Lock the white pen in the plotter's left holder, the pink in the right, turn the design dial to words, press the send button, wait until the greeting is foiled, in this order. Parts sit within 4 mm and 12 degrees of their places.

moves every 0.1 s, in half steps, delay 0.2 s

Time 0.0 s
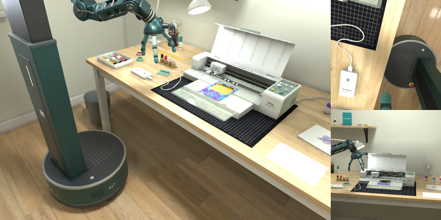C534 R498595505516599495412512454148t500416653i573542653m427542653e415554529

hold
B500500497
B500500491
B500500481
B500500470
R500500498 B500500460
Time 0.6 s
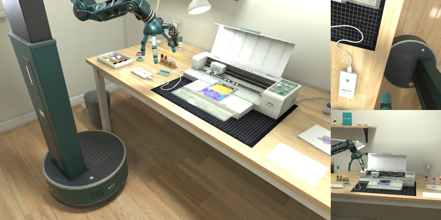C534 R497595503516599495411512455148t500416653i573542653m427542653e415554529

B500500452
R498500498 B500500445
B500500438
B500500432
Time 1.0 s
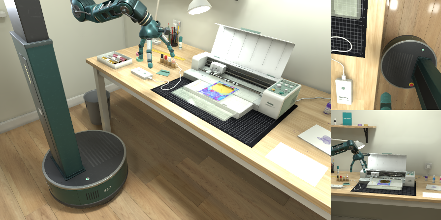C534 R494595489515599493407511466148t500416653i573542653m427542653e416554525

B500500427
R500500498 B500500423
B500500420
B500500418
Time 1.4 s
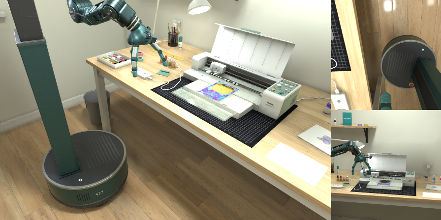C534 R483595466513599490402512486148t500416653i573542653m427542653e415554518

B500500417
B500500417
B500500419
B500500422
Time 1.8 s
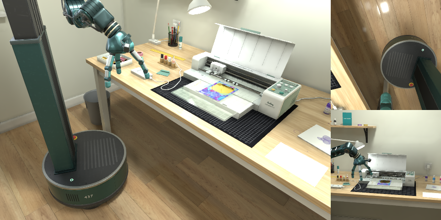C534 R466595443510599487401512510148t500416653i573542653m427542653e412554509

B500500427
B500500431
B500500438
R501500502 B500500445
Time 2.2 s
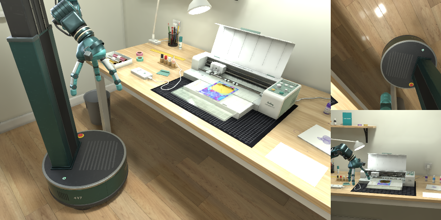C534 R445595425507599485406512532148t500416653i573542653m427542653e407554502

B500500453
B500500461
B500500471
R501500501 B500500481
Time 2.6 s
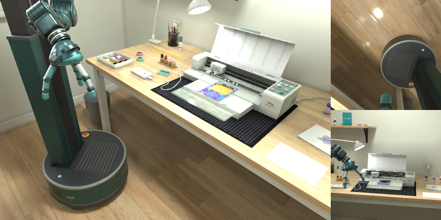C534 R428595416505599484412512547148t500416653i573542653m427542653e403554498

B500500490
B504500492
R501498501 B515500482
R503500500 B529499465
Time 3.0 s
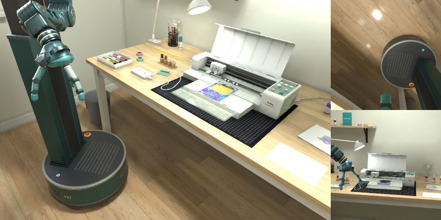C534 R423595414504599484415512551148t500416653i573542653m427542653e401554497

B541498448
R510504495 B549497438
B554497434
B554497434
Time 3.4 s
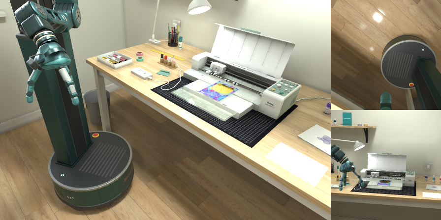C534 R422595407502599483421512561148t500416653i573542653m427542653e409554493

R496500500 B549497440
B539498450
B527499467
R497498503 B513499485
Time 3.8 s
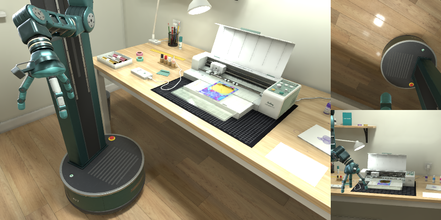C534 R421595394498599484434511574148t500416653i573542653m427542653e423554481

R498498504
hold
hold
hold
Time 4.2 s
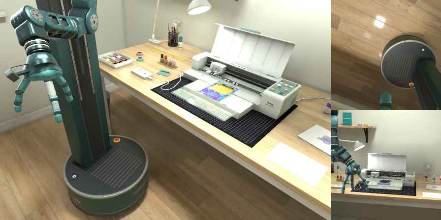C534 R420595392498599484437511577148t500416653i573542653m427542653e428554477

hold
R521502502498490506500t500502500i499499500m501499500
R541502511495480511500t500507500i494497500m506497500
R565502521495466517500t500512500i490494500m510494500
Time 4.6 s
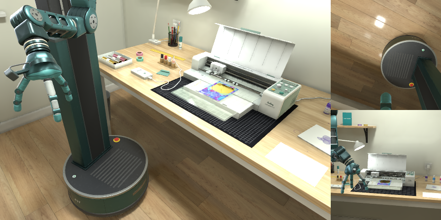C534 R420595392498599483437511577148t500416653i573542653m427542653e427554477

R584502527492454525500t500511500i490494500m510494500
R605504534490442528500t500508500i491495500m509495500
R617506541487436531500t500505500i491495500m509495500
R619506548486432533500t500504500i491495500m509495500
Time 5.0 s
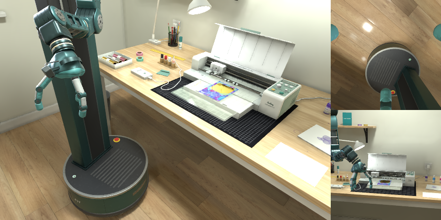C534 R435596396489596476417504555126t500429653i562536653m438536653e432556482

R614506555487428531500t500506500i491495500m509495500
R609504561485426530500t500507500i491495500m509495500
R606504567483426530500t500508500i490494500m510494500
R602506572483424530500t500508500i490494500m510494500
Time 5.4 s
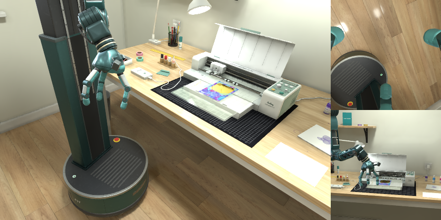C534 R460597406482589459402484508105t500435653i551530653m449530653e436557493

R600506577484422528500t500508500i490494500m510494500
R595506584482422527500t500508500i490494500m510494500
R589506588482420527500t500508500i489494500m511494500
R583504592480418526500t500510500i489494500m511494500
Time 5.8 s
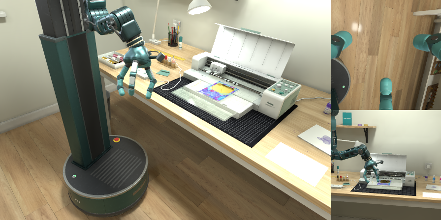C534 R482597422492579439418461459081t500445653i540523653m460523653e435558501

R579504595478418526500t500512500i489494500m511494500
R573504599477418523500t500512500i489493500m511493500
R568504601477416523500t500513499i490494499m510494499
R562502605476416520500t500513499i494497499m506497499
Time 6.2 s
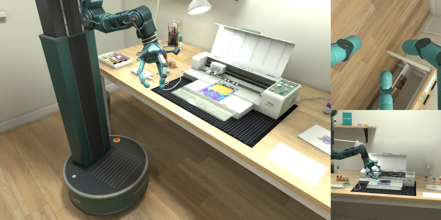C534 R500598441517569430463438430052t500458653i527516653m473516653e430558505

R559502608474418519500t500513500i496498500m503498500
R553502610475418518500t500503500i498499500m502499500
R548502612475420518500t500505498i490494496m510494496
R543500614474420515500t500502500i499500500m501500500
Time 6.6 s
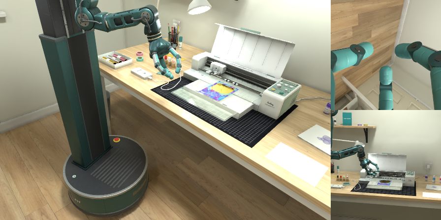C534 R514598464549561438516423438030t500474652i519511653m481511653e425557504

R538498614473422512500t500504499i496498498m504498498
R533498616474424511500t500510497i491495495m510495495
R528496618474426511500t500500501i503502501m497502501
R523496619475428509500t500500501i502501501m498501501
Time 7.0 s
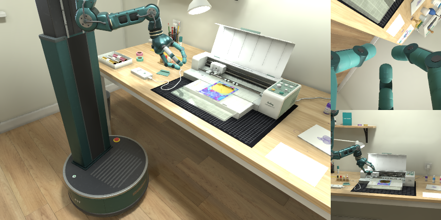C534 R524598489572557462552418475021t500477651i514508651m485508651e425557501

R519496619473430508500t500497502i508505504m492505504
R514494621473432506500
R507494622474434504500
R500492622476436505500
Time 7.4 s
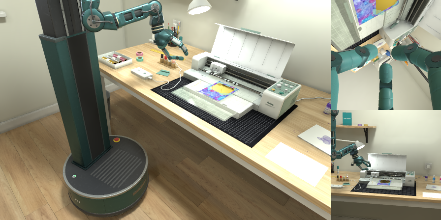C534 R529597516581557491558421521022t500479652i516509652m484509652e430558500

R497492620477438503500
R492492621475440502500
R485490622475442502500
R481488622476444501500
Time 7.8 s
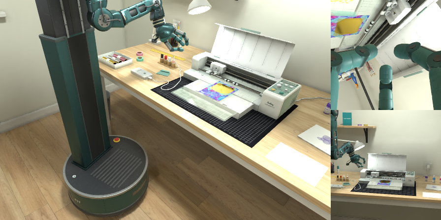C534 R528596543578561518541430559026t500479652i518511653m482510653e437558504

R475490620478448501500
R470490617478450501500
R463488617475450502500
R460488615473452502500
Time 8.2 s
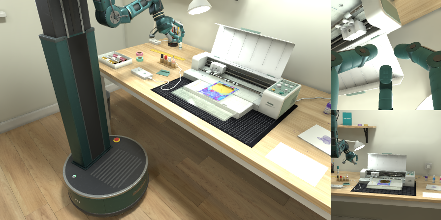C534 R523594569566566535513444582026t500479652i518511653m482510653e444557513

R457488612476454501500
R458490599478460501500
R462490584482466501500
R472492562487476501500
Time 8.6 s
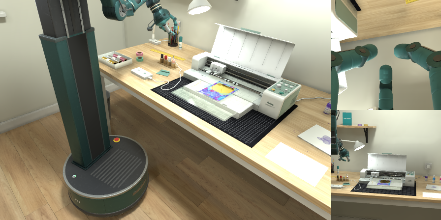C534 R514592594552574542483460590026t500479652i518511653m482510653e449553526

R481494540491484501500
R492496518496492500500
hold
R500500500
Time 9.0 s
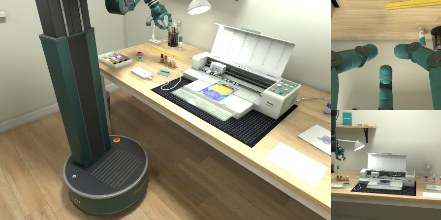C534 R509590606545579543469469590026t500479652i518511653m482510653e450549537

hold
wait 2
R501504498
R501512498e500512500
R501526498e500528500
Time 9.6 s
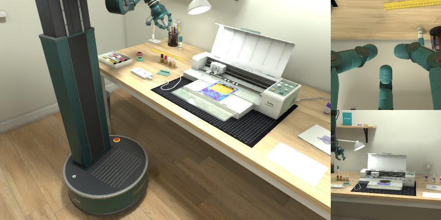C534 R509590606545579543469469590026t500479652i518511653m482510653e450548537

R500538500e500540500
R500548500e500544500
R500554500e500544500
R500550500e500544500
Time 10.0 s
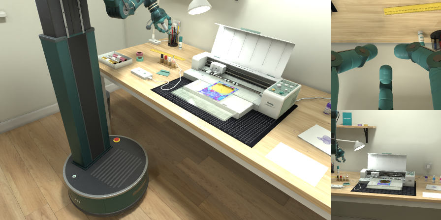C534 R509597606545579543469469590026t500479652i518511653m482510653e450553537

R500542500e500542500
R500540500e500542500
R500540500e500542500
R500540500e500542500
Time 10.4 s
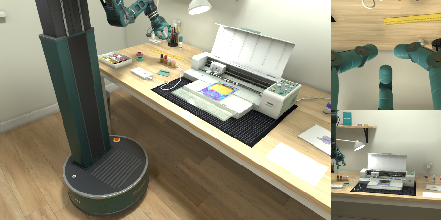C534 R509607606545579543469469590026t500479652i518511653m482510653e450563537

R500540500e500542500
R500540500e500542500
R500542500e500542500
R500542500e500542500
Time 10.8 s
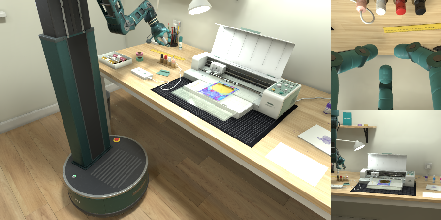C534 R509616606545579543469469590026t500479652i518511653m482510653e450572537

R500540500e500542500
R500530500e502542501
R500516500e502528501
hold
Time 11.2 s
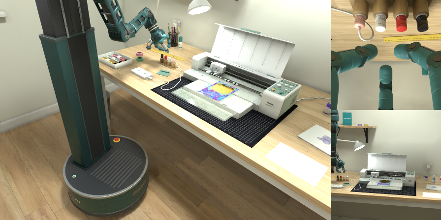C534 R509625606545579543469469590026t500479652i518511653m482510653e450581537

hold
hold
hold
R506514501504500495500
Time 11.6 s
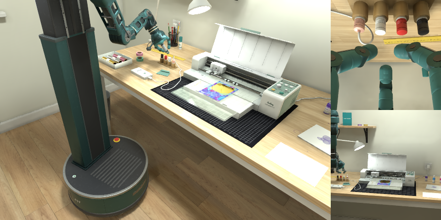C534 R509626606545579543469469590026t500479652i518511653m482510653e450584537

R514526504511500489500
R519534506515500485500
R521536507517500481500
R516536504513500484500
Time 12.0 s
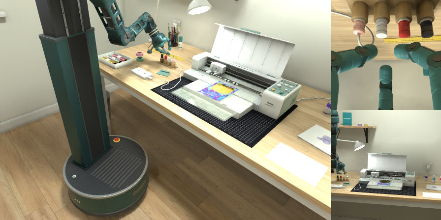C534 R511629607548574547467466588026t500479652i518511653m482510653e450585536

R510532502510500491500
R504526502
R500522500
R500512500
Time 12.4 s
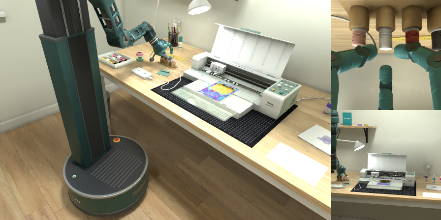C534 R514636608555565553464462585026t500479652i518511653m482510653e448587532

hold
hold
Rt500502500i497498500m503498500
Rt500505500i495497500m505497500
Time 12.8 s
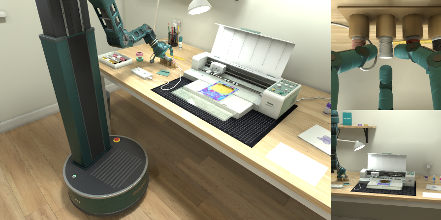C534 R514639608555565553464462585026t500479652i518511653m482510653e449587532

hold
Rt500505500i495497500m505497500
Rt500499500i500500499m505497500
Ri500500499m505497500
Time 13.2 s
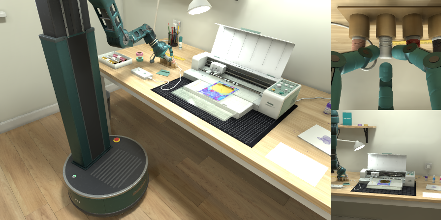C534 R514639608555565553464462585018t500482653i515509653m486508653e449587532

Rm505497500
Rm505497500
Rm505497500
Rt500506498i493496497m507496496
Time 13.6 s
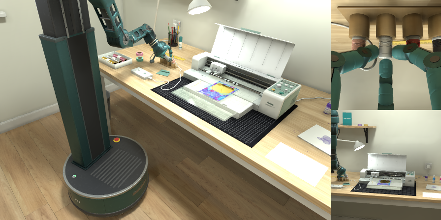C534 R514639608555565553464462585015t500481653i516509653m491505653e449587533

R498498499i492495496m507496494
R500484500t500507498m507496495
R500468500t500507497i492495496
R500460500t500508497i491494496m506497497
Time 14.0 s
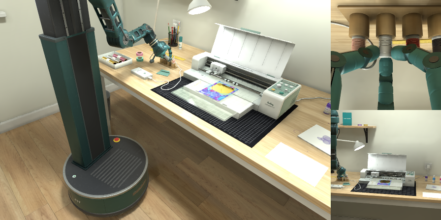C534 R514638607555565553464462585010t500482652i514508652m495503651e448587532

R500464500t500508496i489494495m507496496
R500478500t500509496i488493494
R502492501t500510495i487492493m508495495
hold
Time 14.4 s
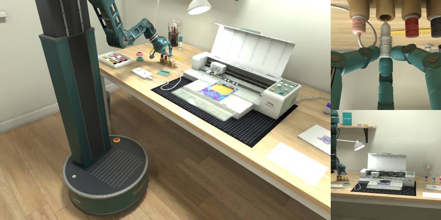C534 R514630608555565553464461585009t500483652i514508652m496502651e448587532

R500500500501500498500t500511495i486492492m509495494
hold
hold
hold
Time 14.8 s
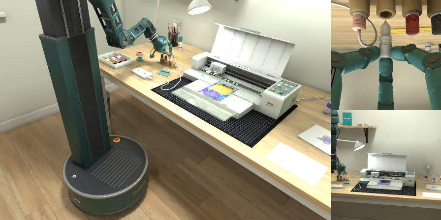C534 R514630608555565553463462585008t500483652i514508652m496502651e448587532

Rm508495495
R499496493
R491488481
R485480463
R483472447
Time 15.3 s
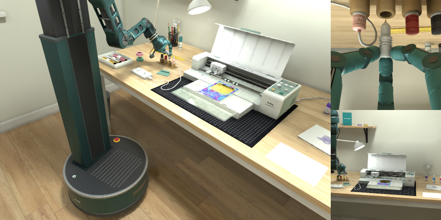C534 R514630607555564553463462585008t500483652i514508652m496502651e448587531

R498472434
R523478425t500513493i484490490m509495494
R550484417501500498500t500511495i486491492m507496496
R570488412i486491492
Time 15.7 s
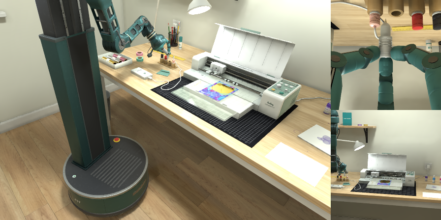C534 R511625597555564553463462585008t500483652i514508652m496502651e445590523

R579490407502500496500i486491491
R581490406i486491491
R579490416502500496500t500513493i484490490m508495495
R578492435503500497500t500512494i486491491m506496496
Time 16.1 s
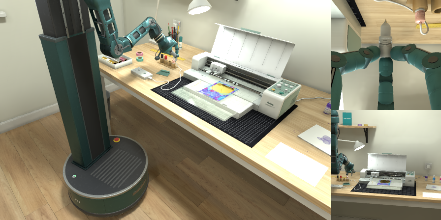C534 R525622578555563554462461584008t500483652i513508652m496502651e444592513

R577496452t500513493i485490490m508495495
R579498468502502496500t500511495i486491492m506497497
R578502479502502496500i486491492
R576502485502500496500t500513493i484489490m508496495
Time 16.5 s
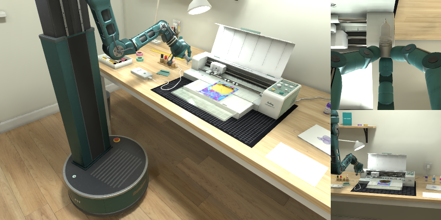C534 R542620564556562555461460583008t500483652i513508652m496502651e449592511

R566500489502500496500t500515493i483488489m510495494
R549500493t500516492i481487487m511494493
R528500497t500514493i483489489m508495495
R512500498t500512494i486490491m506497496
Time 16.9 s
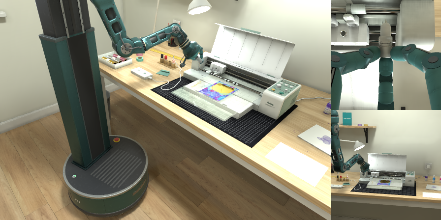C534 R558620560558559556460460583008t500484652i513508652m496502651e459589514

Ri486490491
Ri486490491
Ri486490491
Ri486490491
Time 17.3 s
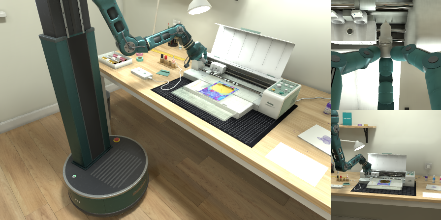C534 R561621560558559556460460583008t500483652i513508652m496502651e462588514

Ri486490491
R497500501i486490491
Ri486490491
Ri486490491
Ri486490491
Ri486490491
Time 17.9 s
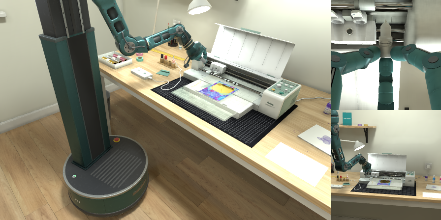C534 R561620560558559556461460583008t500483652i513508652m496502651e461588514

R503500499i486490491
R514502488504500495500i486489491
R527502477508500491500i486489491
R538504477508500491500i486489491
R543506486508500492500i486489491
R543508501i485489491
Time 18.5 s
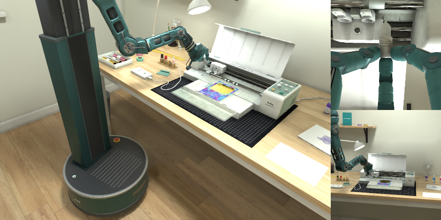C534 R565621557560555558459459581008t500483652i513508652m496502651e462588513

R538510514i485489491
R524514515i485489491
R510520507i485489491
R502518501i485489490
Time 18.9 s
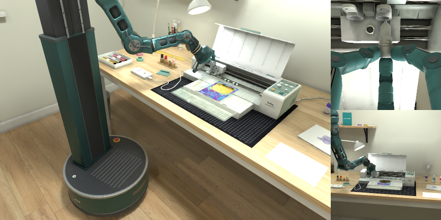C534 R574623558561551560458458580008t500483652i513508652m496502651e468586514

R500512500i485489490
R496506498i485489490m506497497
R495504496i485489491
Ri485489490
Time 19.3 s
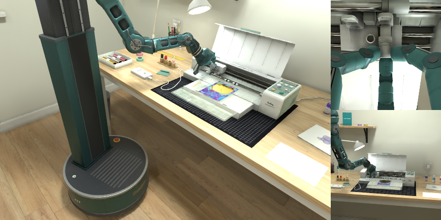C534 R574626558562551560458458580008t500483652i513508652m496503651e469585515

R499502497i485489490
R504502500i485489490
R506502502i485489490
R505500504i485489490
